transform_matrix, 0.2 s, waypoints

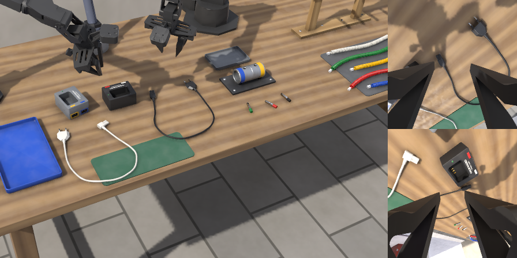R 326 -140 969, 4 44 -90, -80 55 23, 30. L 346 82 961, -7 3 -100, 81 59 -4, 44. Camera 1464 -692 1910, -57 46 -68, 58 82 6
right matrix: -0.600 -0.799 0.044 0.326 -0.706 0.555 0.440 -0.140 -0.376 0.233 -0.897 0.969; gripper: 0.030
left matrix: -0.587 0.807 -0.071 0.346 0.807 0.590 0.029 0.082 0.065 -0.041 -0.997 0.961; gripper: 0.044

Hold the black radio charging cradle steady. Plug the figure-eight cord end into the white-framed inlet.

right matrix: -0.314 -0.948 0.053 0.330 -0.752 0.283 0.595 -0.130 -0.579 0.147 -0.802 0.936
left matrix: -0.282 0.952 -0.118 0.348 0.958 0.287 0.026 0.074 0.059 -0.106 -0.993 0.948
